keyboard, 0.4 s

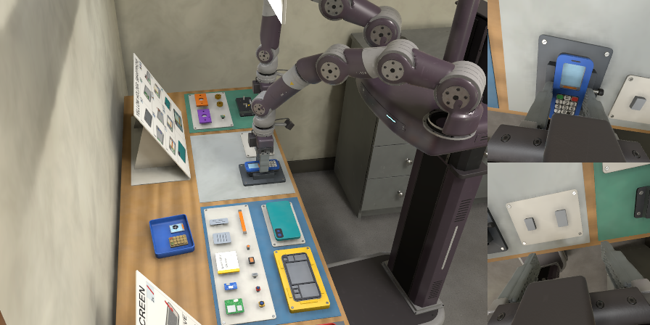R 81 957 1563, 0 100 -1, -17 1 99, 94. L 66 1024 1345, 0 100 0, -16 0 99, 46. Base. Camera 1070, 0 61 80, 100 -1 0

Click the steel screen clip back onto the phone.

L> d1 f8 x10
